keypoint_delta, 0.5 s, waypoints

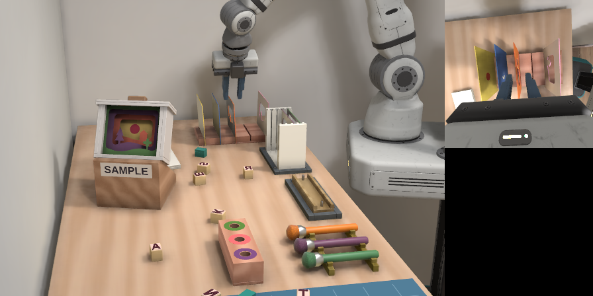R 23 439 1647, -6 94 34, 99 0 16, 26. Camera 1364, 0 34 94, 100 1 0

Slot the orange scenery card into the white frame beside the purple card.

R500520500499499499499499499
